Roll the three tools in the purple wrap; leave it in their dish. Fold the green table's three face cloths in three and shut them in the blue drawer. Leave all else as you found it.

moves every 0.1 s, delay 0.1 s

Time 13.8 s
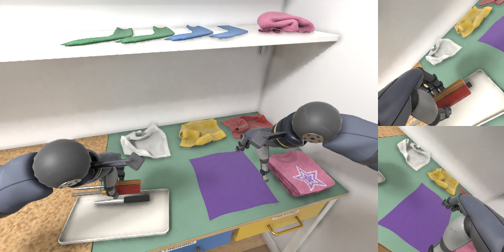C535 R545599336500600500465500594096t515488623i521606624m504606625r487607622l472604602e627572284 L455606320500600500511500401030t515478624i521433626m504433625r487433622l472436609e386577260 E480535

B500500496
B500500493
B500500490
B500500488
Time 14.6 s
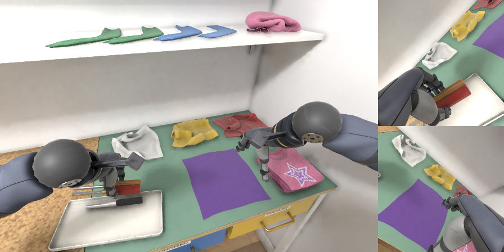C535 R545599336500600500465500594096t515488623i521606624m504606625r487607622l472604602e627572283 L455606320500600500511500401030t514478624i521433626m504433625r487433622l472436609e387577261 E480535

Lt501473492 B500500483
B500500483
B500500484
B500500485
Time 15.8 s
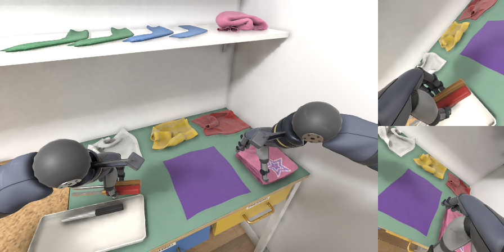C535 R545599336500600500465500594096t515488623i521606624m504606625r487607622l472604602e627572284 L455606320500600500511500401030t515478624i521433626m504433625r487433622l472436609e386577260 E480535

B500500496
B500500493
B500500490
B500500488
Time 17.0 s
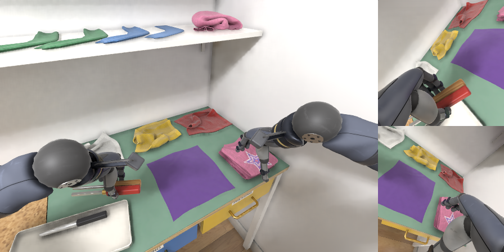C535 R545599336500600500465500594096t515488623i521606624m504606625r487607622l472604602e627572284 L455606320500600500511500401030t515478624i521433626m504433625r487433622l472436609e387577261 E480535

B500500486
B500500488
B500500490
B500500492
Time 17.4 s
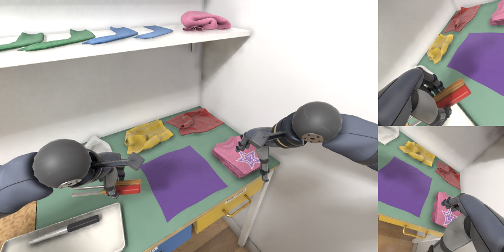C535 R545599336500600500465500594096t515488623i521606624m504606625r487607622l472604602e627572284 L455606320500600500511500401030t515478624i521433626m504433625r487433622l472436609e386577260 E480535

B500500494
B500500496
Lr501505498
B500500498
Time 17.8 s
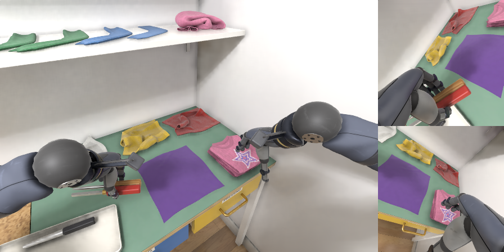C535 R545599336500600500465500594096t515488623i521606624m504606625r487607622l472604602e627572284 L455606320500600500511500401030t515478624i521433626m504433625r487433622l472436609e386577260 E480535

Lt500473493r501504499 B500500496
Lt500473492r500503499 B500500493
B500500491
B500500489
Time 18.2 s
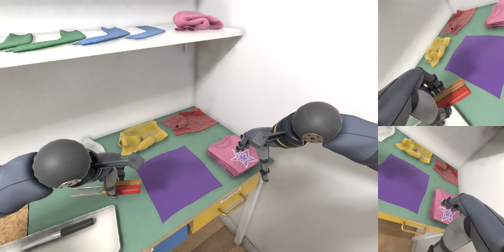C535 R545599336500600500465500594096t515488623i521606624m504606625r487607622l472604602e627572284 L455606320500600500511500401030t515478624i521433626m504433625r488433621l472436609e387577261 E480535

B500500487
B500500486
B500500485
B500500484
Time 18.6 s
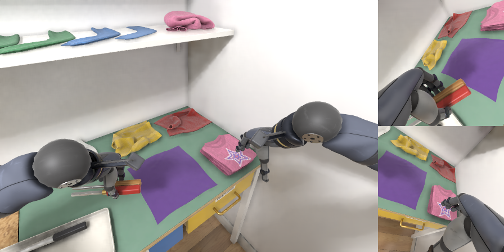C535 R545599336500600500465500594096t515488623i521606624m504606625r487607622l472604602e627572283 L455606320500600500511500401030t515478624i521433626m504433625r488433621l472436609e387577261 E480535

B500500483
B500500483
B500500483
B500500484
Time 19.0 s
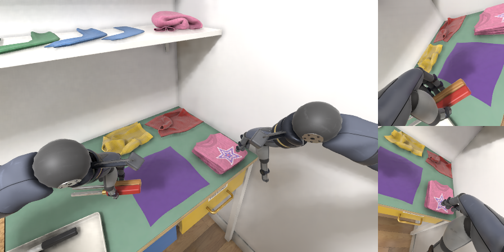C535 R545599336500600500465500594096t515488623i521606624m504606625r487607622l472604602e627572283 L455606320500600500511500401030t515478624i521433626m504433625r488433621l472436609e387577261 E480535

B500500486
B500500487
B500500489
B500500491
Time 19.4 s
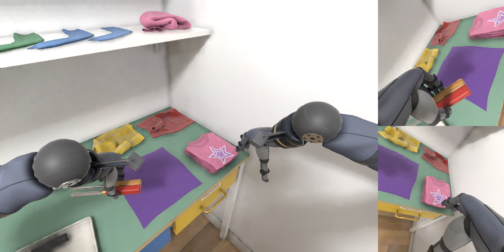C535 R545599336500600500465500594096t515488623i521606624m504606625r487607622l472604602e627572284 L455606320500600500511500401030t515478624i521433626m504433625r488433621l472436609e387577261 E480535

B500500493
B500500495
hold
B500500497
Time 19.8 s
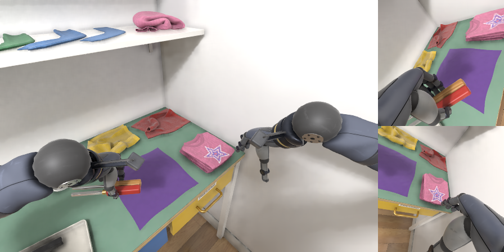C535 R545599336500600500465500594096t515488623i521606624m504606625r487607622l472604602e627572284 L455606320500600500511500401030t515478624i521433626m504433625r488433621l472436609e386577260 E480535

B500500493
B500500490
Lr501503499 B500500491
hold
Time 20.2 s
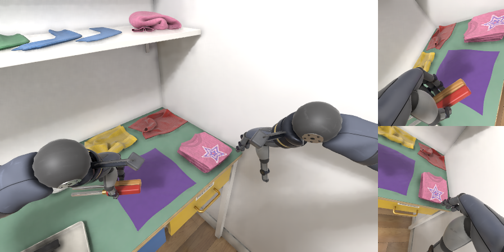C535 R545599336500600500465500594096t515488623i521606624m504606625r487607622l472604602e627572284 L455606320500600500511500401030t515478624i521433626m504433625r488433621l472436609e387577261 E480535

hold
hold
B500500500 E501501
E515510
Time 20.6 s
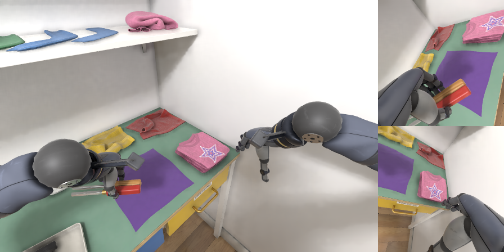C535 R545599336500600500465500594096t515488623i521606624m504606625r487607622l472604602e627572284 L455606320500600500511500401030t515478624i521433626m504433625r488433621l472436609e387577261 E480535

E541528
E570548
E587559
E582556
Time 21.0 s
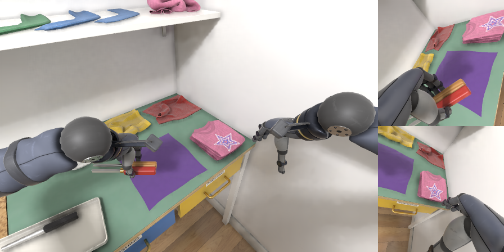C543 R566596327500600500483500599096t515488623i521606624m504606625r487607622l472604602e636569260 L474602328500600500492500400030t515478624i521433626m504433625r488433621l472436609e396573282 E491542

E556538
hold
hold
hold
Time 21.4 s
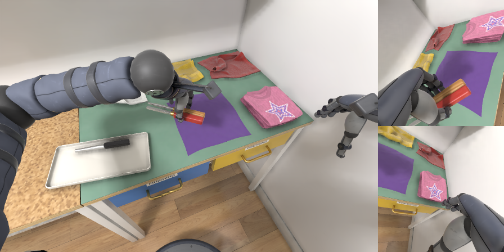C552 R589591310500600500507500600096t515488623i521606624m504606625r487607622l472604602e641565229 L500598333500600500468500405030t515478624i521433626m504433625r488433621l472436609e413569308 E505552

hold
hold
hold
hold
hold
Lm500508498
hold
hold
hold
Lr500503499
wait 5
Lm501508497
hold
hold
Lm500508497
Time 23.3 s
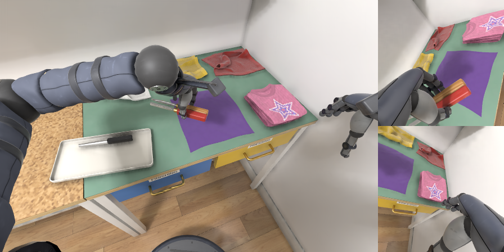C552 R589591309500600500508500600096t515488623i521606624m504606625r487607622l472604602e641564228 L500598333500600500468500405030t515478624i521433626m504433625r488433621l472436609e413569308 E505552

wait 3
Lr500502500
hold
Lr500503499
hold
hold
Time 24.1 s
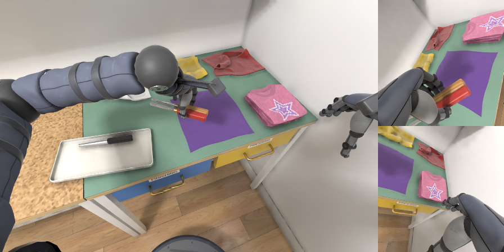C552 R589591309500600500508500600096t515488623i521606624m504606625r487607622l472604602e641564228 L500598333500600500468500405030t515478624i521433626m504433625r487433621l472436609e413569308 E505552

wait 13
Lr501502500
hold
hold
Lr500503499
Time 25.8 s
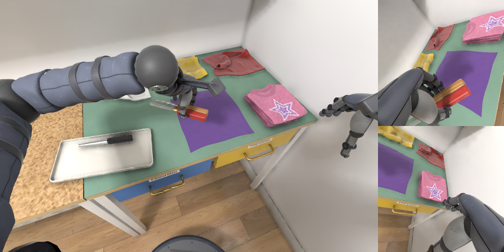C552 R589591309500600500508500600096t515488623i521606624m504606625r487607622l472604602e641564228 L500598333500600500468500405030t515478624i521433626m504433625r488432622l472436609e413569308 E505552

Lr500504499
hold
Lr500503499
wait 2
L511509511500494500500
L522518522500489500500
L526521526500487500500
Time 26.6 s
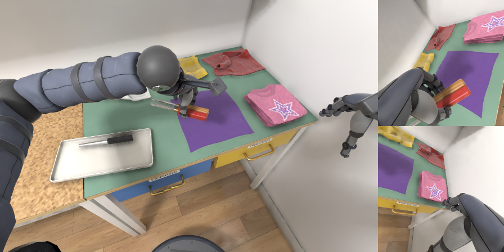C552 R589591309500600500508500600096t515488623i521606624m504606625r487607622l472604602e641564228 L504600336500600500473500404030t515478624i521433626m504433625r488433621l472436609e420571311 E505552

L525520525500487500500
L522519522501487500500
L520519520501486500500
L519518519501486499500
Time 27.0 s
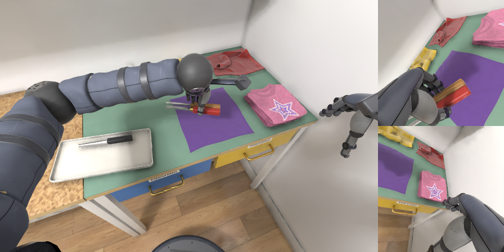C552 R589591309500600500508500600096t515488623i521606624m504606625r487607622l472604602e641564228 L514609347499600500493500400030t515478624i521433626m504433625r488433621l472436609e434575313 E505552

L519517518500487499500
L517517515500487500500
L515517513501487500500e528503500
L513516511501487500500
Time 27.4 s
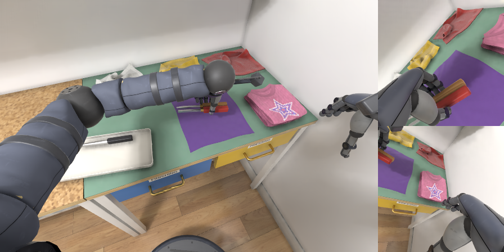C553 R589591309500600500508500600096t515488623i521606624m504606625r487607622l472604602e641564228 L521617354500600499513499401030t515478624i521433626m504433625r488433621l472436609e447577313 E505552

L512515510501487500500
L511515508500490500500
L509515506500494500500
L508515505501497500500
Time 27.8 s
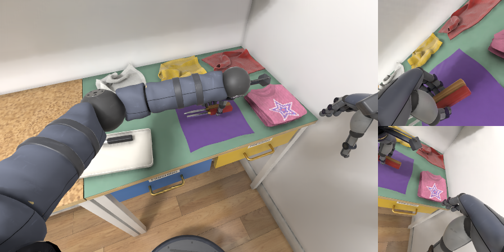C552 R589591309500600500508500600096t515488623i521606624m504606625r487607622l472604602e641564228 L526624359500600499530499404030t515478624i521433626m504433625r488433621l472436609e457580312 E505552

L507515505501498500500t501473492
L506514504500498499500e509501498
L504512502e506498500
L502509501500499500500e504496501
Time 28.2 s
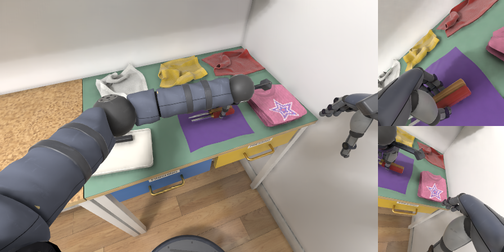C552 R589591309500600500508500600096t515488623i521606624m504606625r487607622l472604602e641564228 L529630360500600500533500405030t515478624i521433626m504433625r488433621l472436609e460581311 E505552

L501507500e501498500
L500505500e501500500
L500505500e500502499
L500504500e500502499
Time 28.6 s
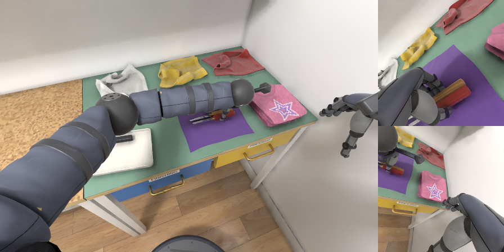C552 R589591309500600500508500600096t515488623i521606624m504606625r487607622l472604602e641564228 L530634361500600500534500406030t515478624i521433626m504433625r488433621l472436609e461580311 E505552

L500503500e500502499
Le499500500
hold
hold
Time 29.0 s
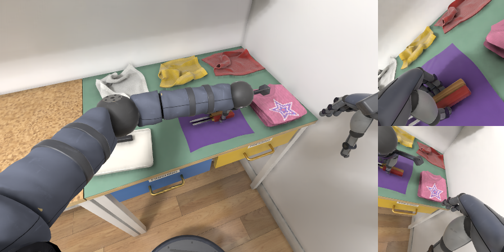C552 R589591309500600500508500600096t515488623i521606624m504606625r487607622l472604602e641565228 L530635361500600500533500406030t515478624i521433626m504433625r488433621l472436609e462581311 E505552

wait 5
L499500500t501476493i499514496r501502500
L499501500t500489498i500506499m500504499r500501500
Lt500501500i500499500m500499500r500499500
Lt500502500i500498500m500498500r500498500l500498500
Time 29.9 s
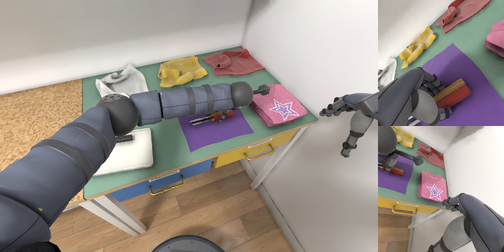C552 R589591309500600500508500600096t515488623i521606624m504606625r487607622l472604602e641565228 L530635361500600500534500406032t515480625i521432626m504432625r488432622l472436609e461581311 E505552

Lt500502500i500497500m500497500r500497500l500496500
Lt500503500i500496500m500496500r500496500l500495500
Lt500504500i500494500m500495500r500494500l500489500
Lt500501500l500489500
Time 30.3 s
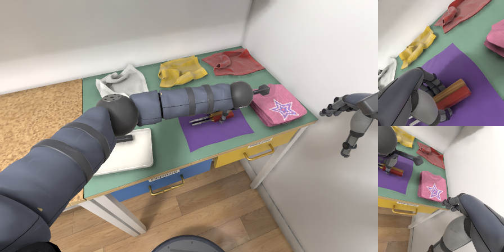C552 R589591309500600500508500600096t515488623i521606624m504606625r487607622l472604602e641565228 L530635361500600500534500406041t515483625i521427626m504427625r488427622l472430610e461581311 E505552

hold
Lm500499500
hold
Lt500499499
Lt500499499
Lt500499500
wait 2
L500493499
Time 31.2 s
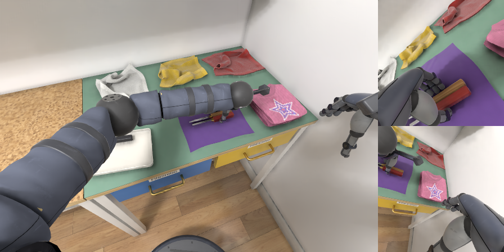C552 R589591309500600500508500600096t515488623i521606624m504606625r487607622l472604602e641565228 L530635361500600500534500406042t515482624i521424626m504425625r488424622l472422610e461581311 E505552

L500485499
L500482500
L500483500
L497485500
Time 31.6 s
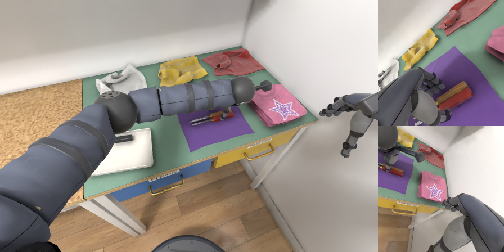C552 R589591309500600500508500600096t515488623i521606624m504606625r487607622l472604602e641565228 L530629361500600500533500406042t515481624i521424626m504425625r488424622l472422610e461578312 E505552

L493487499500501500500
L482488495
L470488491500502500500e466495505
L460489489
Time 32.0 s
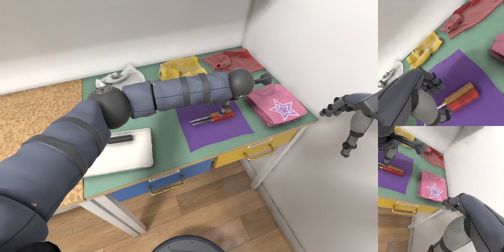C552 R589591309500600500508500600096t515488623i521606624m504606625r487607622l472604602e641564228 L524624359500600500532500405042t515481624i521424626m504425625r488424622l472422610e451576314 E505552

L452490487500502500500
L450493486
L450495486499502500500e449497493
L453497486499502500500
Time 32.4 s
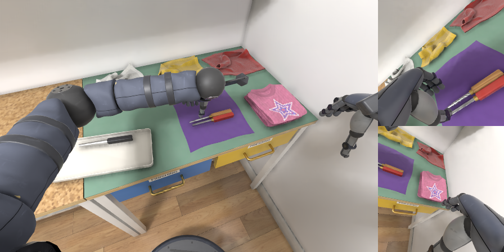C552 R589591309500600500508500600096t515488623i521606624m504606625r487607622l472604602e641564228 L504620353500600501530500405042t515481624i521424626m504425625r488424622l472422610e429576312 E505552

L456499486499502500500
L456501486499502500500
L455500486500502500500
L454500486500502501500e454494477
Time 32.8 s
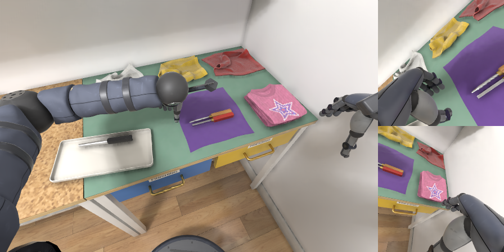C552 R589591309500600500508500600096t515488623i521606624m504606625r487607622l472604602e641564228 L484619347501600500527500404042t515481624i521424626m504425625r488424622l472422610e409576304 E505552

L453501485500502501500e456491474
L454500485500502500500e457491470
L455501485499502500500e458492466
L457501486499502500500e462492464
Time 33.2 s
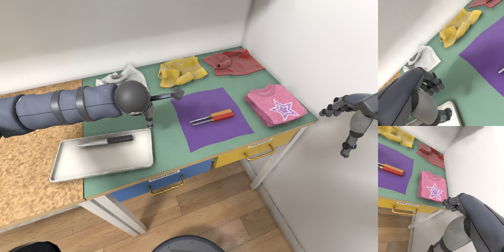C552 R589591309500600500508500600096t515488623i521606624m504606625r487607622l472604602e641564228 L464620340500600501524500403042t515481624i521424626m504425625r488424622l472422610e390572291 E505552

L460501486500502500500e467490464
L464502487500502500500e471489465
L468502489500502500500
L474502491
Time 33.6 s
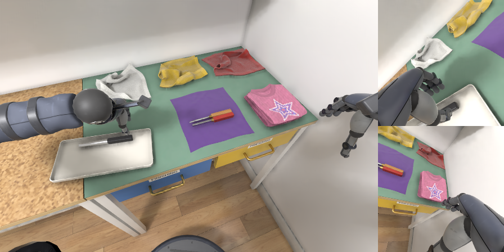C552 R589591309500600500508500600096t515488623i521606624m504606625r487607622l472604602e641564228 L447620334500600500521500402042t515481624i521424626m504425625r488424622l472422610e376567275 E505552

L479504493499501500500
L484509495
L488513496
L492510497
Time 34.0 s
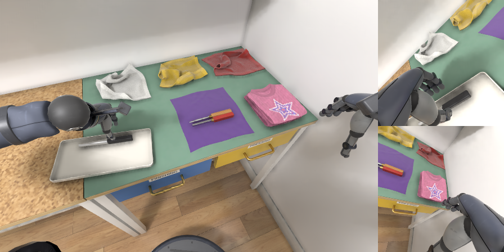C552 R589591309500600500508500600096t515488623i521606624m504606625r487607622l472604602e641564228 L439623332500600500519499402042t515481624i521424626m504425625r488424622l472422610e372566267 E505552

hold
hold
hold
L500503501t500495500i500507499m500505500r500505500l500505500
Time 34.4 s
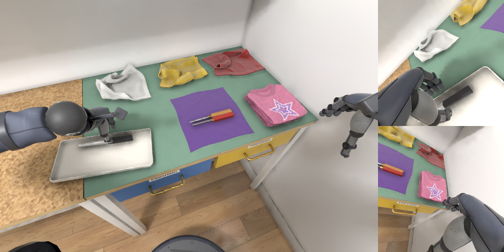C552 R589591309500600500508500600096t515488623i521606624m504606625r487607622l472604602e641564228 L437625331500600500519499402042t515481624i521424626m504425625r488424622l472422610e372566266 E505552

L500507501l500510500
L500508500t500495500i500506500m500505500r500505500l500504500
L500508500500499500500t500496500i500504500m500505500r500505500l500504500
L499508501t500496500i500503500m500504500r500504500
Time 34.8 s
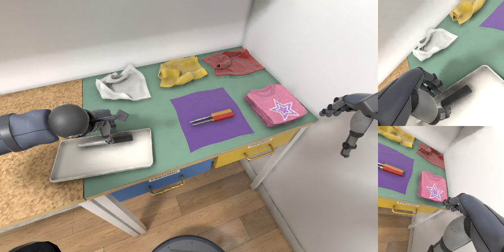C552 R589591309500600500508500600096t515488623i521606624m504606625r487607622l472604602e641564228 L437628331500600500520499402029t515476624i521432625m504431625r488431622l472429610e372567267 E505552

L499507501t500498500m500501500
L500506500t501490498i500506499m500502500
L500506500501499500500t500496499i500502500m500501500
L500506500t500490497i500505499m500504499
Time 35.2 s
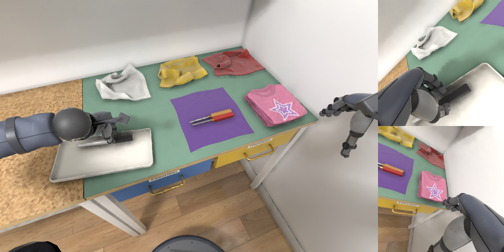C552 R589591309500600500508500600096t515488623i521606624m504606625r487607622l472604602e641564228 L437631331500600500521500402018t516468623i521437625m504434625r488433622l472431610e372568267 E505552

L500506500500500500500t499504501i500497500m500500501
L500506500m500499500
L500506500t500507502i500496501
L500505500t500503501
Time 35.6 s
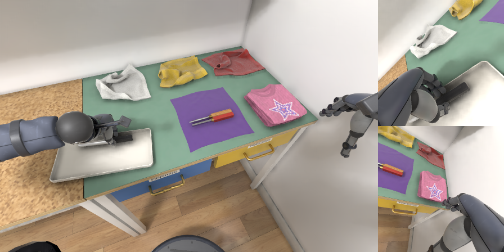C552 R589591309500600500508500600096t515488623i521606624m504606625r487607622l472604602e641564228 L437634331500600500521500402022t515472624i521434625m504434625r488433622l472431610e373569267 E505552

L500504500t500501500
L500503499
Li500501500m500499501
hold
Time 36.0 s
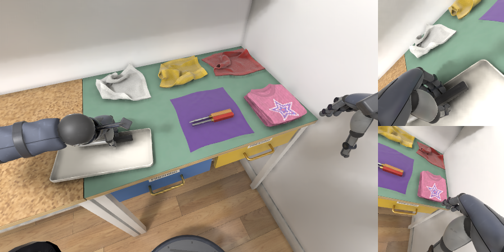C552 R589591309500600500508500600096t515488623i521606624m504606625r487607622l472604602e641564228 L437635331500600500521500402023t515473624i521434626m504436624r488433622l472431610e373569268 E505552

Lm500498502
Lt500496500i500504500m500502501r500505500l500505500
Lt500495500i500505500m500504501l500506500
Li500506500m500499500r500505500l501506500
Lt500496500i500506500m500498500r500505500l501506500
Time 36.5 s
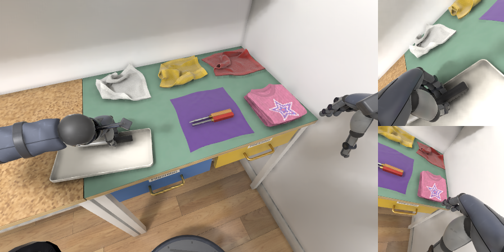C552 R589591309500600500508500600096t515488623i521606624m504606625r487607622l472604602e641564228 L437635331500600500521500402016t515469624i521439626m504438625r488438622l472437610e373569267 E505552

Lt500496499i500503499m500502500r500506500l500506500
Lt501486496i499507497m500505499r500502499
Lt502477491i499511495m500508497r500504498
Lt502475490i499513495r500504498
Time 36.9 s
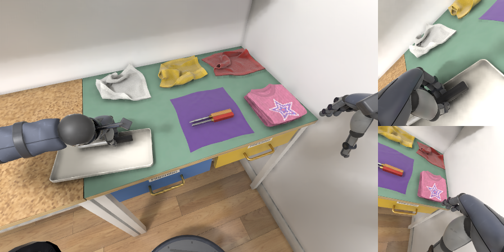C552 R589591309500600500508500600096t515488623i521606624m504606625r487607622l472604602e641564228 L437635331500600500521500402014t515468624i521440625m504439625r487441622l472443610e373569267 E505552

Li500514495r500503499
Li500515495m501507498
Lr501503499
hold
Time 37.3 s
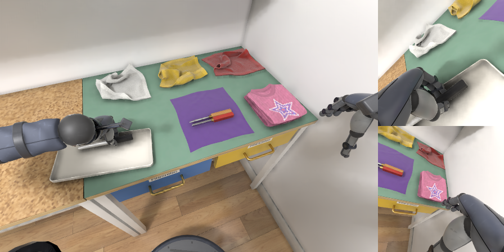C552 R589591309500600500508500600096t515488623i521606624m504606625r487607622l472604602e641564228 L437635331500600500521500402012t516467624i521439626m504440625r487441621l472443610e373569267 E505552

hold
L500493500
L500485500
L500481500
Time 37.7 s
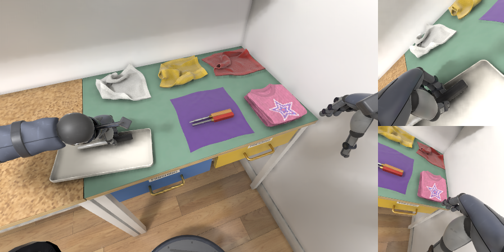C553 R589591309500600500508500600096t515488623i521606624m504606625r487607622l472604602e641564228 L437632331500600500521500402012t516467624i522439626m505440625r488441622l472443610e372568267 E505552

L501482499
L501485499
L501488500
L507490501500499500500t500477491m500508497
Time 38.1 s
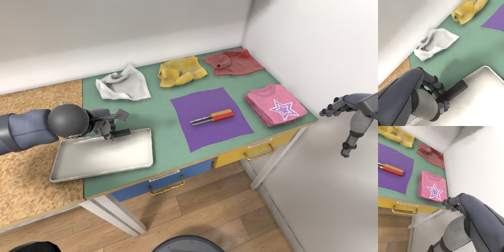C552 R589591309500600500508500600096t515488623i521606624m504606625r487607622l472604602e641564228 L437625331500600500521500402012t516467624i522439626m505440625r488441622l472443610e372567267 E505552

L514491504e508501516
L525492508500499500500e516504528
L534493511500498500500
L542493513500498501500
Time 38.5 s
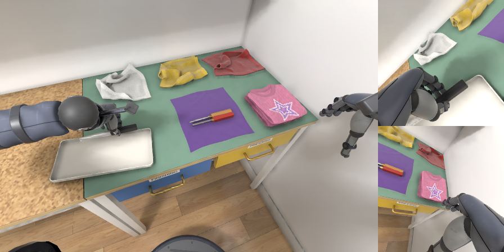C552 R589591309500600500508500600096t515488623i521606624m504606625r487607622l472604602e641564228 L448622334501600500523500403012t516467624i522439626m504440626r488441622l472443610e378569278 E505552

L547494515500498501500
L550495516
L551496516500499500500e544508539
L549497515500498500500t499477491e546504535
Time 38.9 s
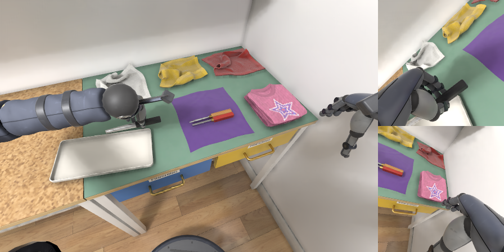C553 R589591309500600500508500600096t515488623i521606624m504606625r487607622l472604602e641564228 L469620341500600500525500403012t516467624i522439626m504440626r488441622l472443610e396574296 E505552

L546498514e545503529
L544499513501498500500e542505523
L544499513e544504520
L546500514500499499500e546502518
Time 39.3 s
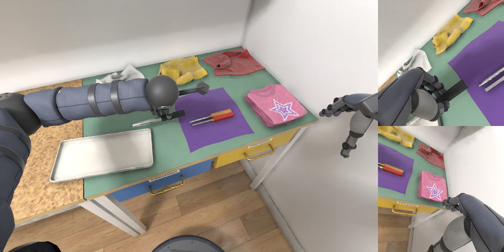C552 R589591309500600500508500600096t515488623i521606624m504606625r487607622l472604602e641564228 L486620346500600500528500404012t516467624i522439626m504440626r488441622l472443610e411575305 E505552

L547500515500498499500e548501515
L548501515e549500512
L547501514501499500500
L544502513501498500500
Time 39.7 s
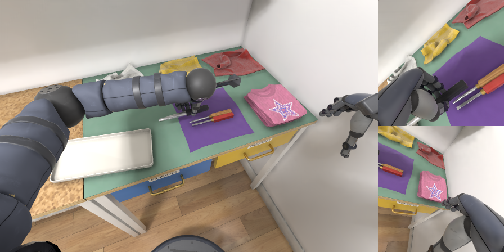C553 R589591309500600500508500600096t515488623i521606624m504606625r487607622l472604602e641564228 L509620354500600500530500405012t516467624i522439626m504440626r488441622l472443610e437576313 E505552

L540502512
L535502511500499500500
L529502509500498500500
L521504506
